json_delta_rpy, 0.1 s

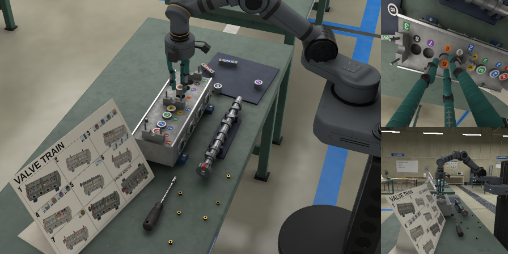R 640 76 152, 0 0 -100, -87 49 0, 30. Base. Camera 61 1521 1320, 26 -70 -66, -94 -35 1

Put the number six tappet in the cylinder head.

{"arm": {"position": {"x": 0.2, "y": -0.2, "z": -3.5}, "grip": 0.18}}
